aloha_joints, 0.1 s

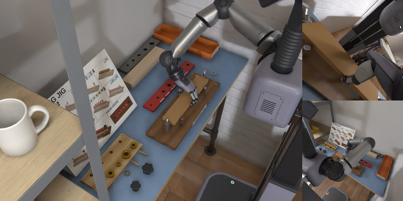R joints 109 22 50 98 142 75 54, 361 -36 80, 0 1 -100, -100 8 0, 51, tips 13 6 104, 18 70 105, 3 71 105, -11 71 102. Torso joints 809. Base. Camera 54 883 1113, 31 -60 -74, -88 -47 0
[1.902, 0.391, 0.875, 1.715, 2.470, 1.304, 0.939, 0.64, 0.013, 0.006, 0.104, 0.018, 0.070, 0.105, 0.003, 0.071, 0.105, -0.011, 0.071, 0.102, 0.809, 0.000, 0.000, 0.000]

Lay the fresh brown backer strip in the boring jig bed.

[1.895, 0.389, 0.872, 1.713, 2.466, 1.298, 0.937, 0.45, 0.014, 0.033, 0.099, 0.017, 0.055, 0.103, 0.003, 0.062, 0.104, -0.010, 0.067, 0.102, 0.809, 0.000, 0.000, 0.000]
